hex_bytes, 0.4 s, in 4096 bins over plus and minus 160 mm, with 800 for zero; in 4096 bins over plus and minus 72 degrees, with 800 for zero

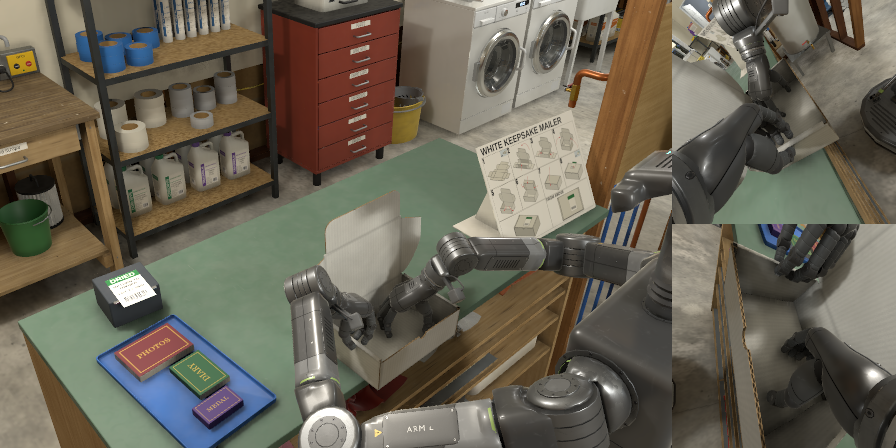R 174 988 1089, 7 100 4, -100 7 -4, 67, tips 15 6 124, 21 87 126, 4 88 125, -13 89 122, -28 90 109. L 54 925 984, 3 100 4, -73 4 -69, 12, tips 18 -35 123, 26 -62 124, 5 -61 124, -12 -63 121, -27 -64 109. Base. Camera 1869, 1 54 84, 100 -1 0

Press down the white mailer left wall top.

8047FD7FE8008008003DE8008008008008008008008008008008008008008008007FC88E7F680C7FF7D7D317E685081A7DD7DE80B7F37E48118007F480D8017E7800800800800
